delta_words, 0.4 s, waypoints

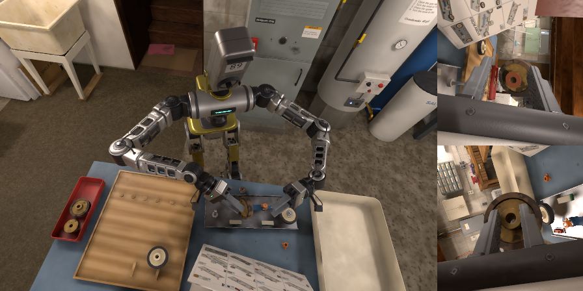R 113 783 255, 80 37 -47, -35 93 13, 25. L 248 797 256, -83 11 -55, -21 -97 11, 48. Base. Camera 1014, 4 83 55, 100 -5 0

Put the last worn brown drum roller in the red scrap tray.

R right 28 up 14 near 14 tipaway 9 cw 9 tipright 9 close 9 L left 18 up 18 near 6 tipnear 2 ccw 1 tipleft 14 B500500500
